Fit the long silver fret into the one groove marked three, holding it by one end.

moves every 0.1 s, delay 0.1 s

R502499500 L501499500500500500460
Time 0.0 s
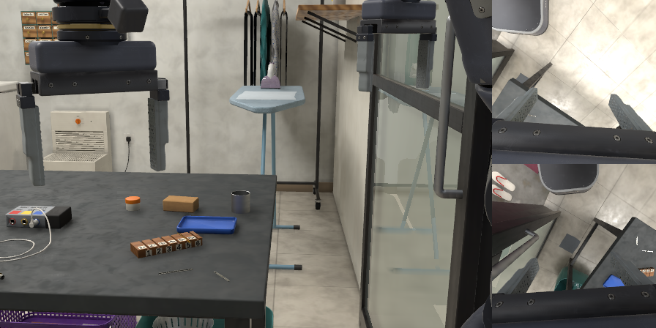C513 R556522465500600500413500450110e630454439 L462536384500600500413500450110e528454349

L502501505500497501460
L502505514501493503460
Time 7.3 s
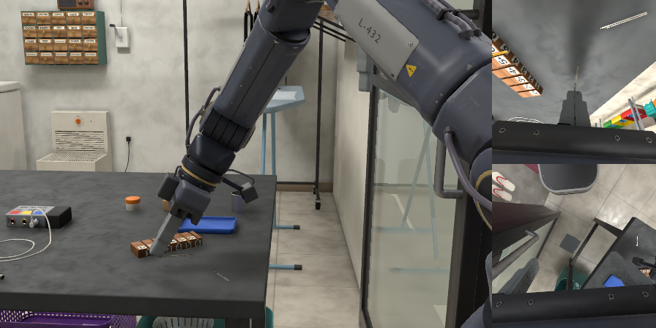C513 R556522465500600500413500450110e630454439 L463585456450587494512500401000e521480411

L497490524500528500500
L497492525500529501500
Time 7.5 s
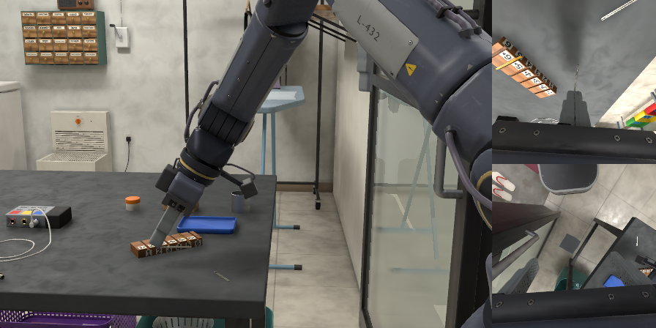C513 R556522465500600500413500450110e630454439 L462582462451587506487500401000e519478407

L497494525500529501500
L497495525500528500500
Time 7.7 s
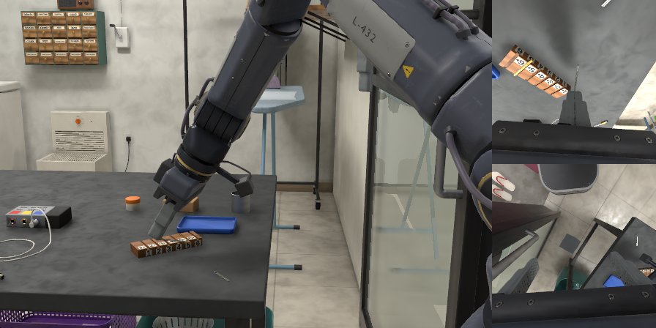C513 R556522465500600500413500450110e630454439 L461581468453586517467500406000e516479405

L497497525500528500500
L498499526500528500500
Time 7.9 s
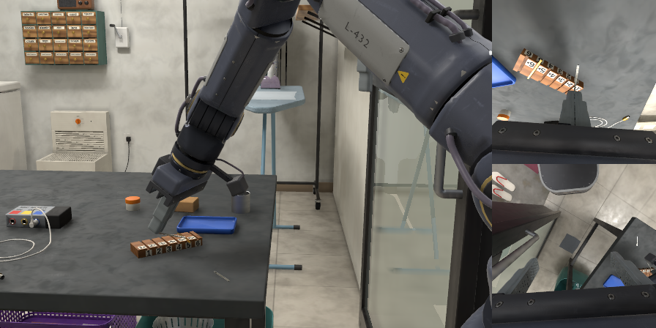C513 R556522465500600500413500450110e630454439 L460581473457587525449500414000e512481402

L499501525500528500500
L499503525500528500500
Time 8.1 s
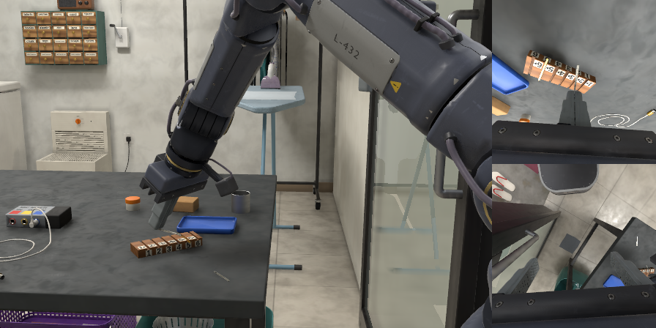C513 R556522465500600500413500450110e630454439 L460581478463587533433500426000e507484400

L499506522500526500500
L500508517501520500500
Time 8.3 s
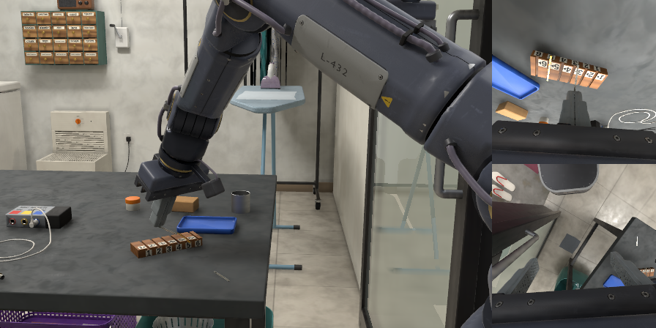C513 R556522465500600500413500450110e630454439 L459582483470587539420499440000e501490398

L500509512501513500500
L501507506
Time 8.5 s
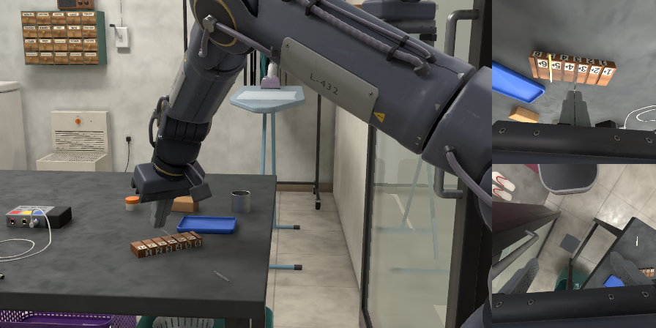C513 R556522465500600500413500450110e630454439 L459584486474587543414500448000e498494397

L501505502
L501503501
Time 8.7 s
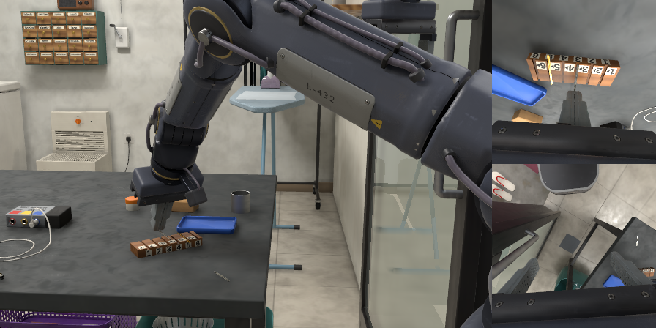C513 R556522465500600500413500450110e630454439 L459586486475587543414500449000e498495397

hold
hold
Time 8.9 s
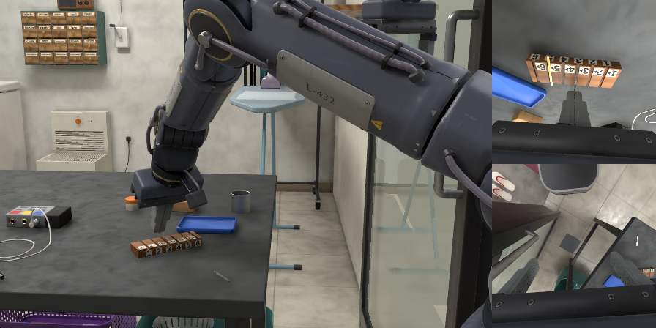C513 R556522465500600500413500450110e630454439 L459586487475587543414500449000e498496398

hold
L502500499500501500500
L502502498
L501503498
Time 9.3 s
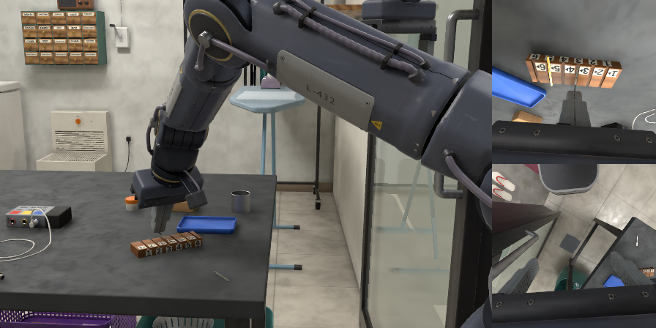C513 R556522465500600500413500450110e630454439 L459587487475587543413500450000e497496397

L501503499
L501502499
